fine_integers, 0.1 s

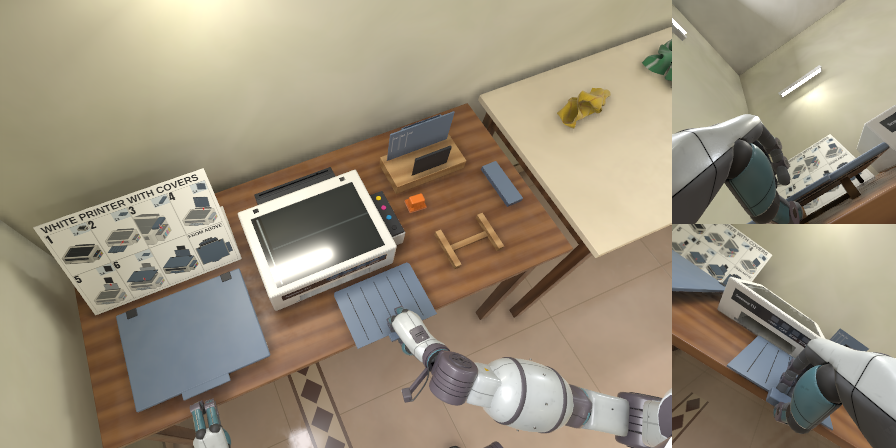R 447 20 45, 21 -2 -98, 98 -5 21, 15, tips 21 41 153, 31 76 155, 6 77 154. L 508 518 74, 96 -5 -27, -27 1 -96, 16, tips 21 -9 153, 29 -44 130, 7 -47 128. Base. Camera 241 284 1251, 42 -19 -89, -44 -90 -1
44678,2010,4507,21567,20476,2170,1529,2140,4052,15301,3063,7581,15493,577,7662,15444,50789,51790,7380,-13748,14499,-11053,1566,2142,-936,15305,2864,-4390,13008,737,-4693,12784,0,0,0

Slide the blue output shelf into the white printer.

44990,7208,4008,21599,20487,2288,17,2527,7259,14002,2875,5227,14569,624,6531,14946,50767,51798,7366,-13744,14504,-11059,1572,2134,-925,15303,2864,-4397,13007,738,-4683,12770,3,-3,-1
